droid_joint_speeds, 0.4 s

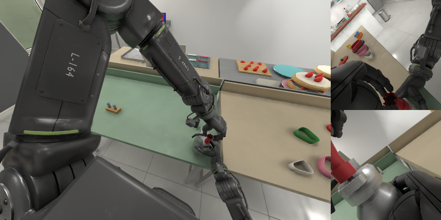R joints -11 26 -34 119 -16 -16 114, 420 -16 881, 33 92 -20, 94 -34 1, 66, tips 14 0 104, 18 78 105, 4 79 105, -10 79 102, -23 76 91. L joints 136 10 -143 119 14 11 100, 391 -30 1004, -1 0 -100, -9 100 0, 22, tips 12 -21 105, 20 -55 105, 5 -56 105, -9 -36 47, -18 -35 43. Torso joints 730. Base. Head 27 48. Camera 122 35 1399, 59 30 -75, 45 -89 0

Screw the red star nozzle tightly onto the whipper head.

[0.00, 0.00, 0.00, -0.01, 0.00, 0.00, 0.00, 0.36, 0.000, 0.000, 0.000, 0.000, 0.000, 0.000, 0.000, 0.000, 0.000, 0.000, 0.000, 0.000, 0.000, 0.000, 0.000, 0.08, -0.33, 0.41, 0.31, 1.66, -1.71, 0.75, 0.64, -0.001, 0.011, 0.000, 0.000, -0.007, 0.000, 0.000, -0.006, 0.000, 0.001, 0.002, 0.011, 0.001, 0.005, 0.011, 0.002, 0.000, 0.000, 0.000, 0.00, 0.00]
